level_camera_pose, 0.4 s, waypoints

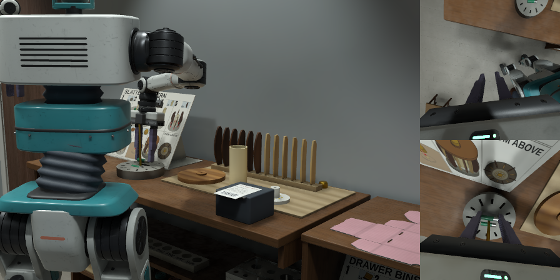R -235 426 1849, -6 99 -10, 83 0 -55, 49. L -613 174 1658, 0 100 0, 92 0 -39, 30. Base. Camera 482, 0 19 98, 100 0 0
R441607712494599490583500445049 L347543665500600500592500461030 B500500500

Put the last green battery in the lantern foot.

R441607713493599490584500445040 L347543664
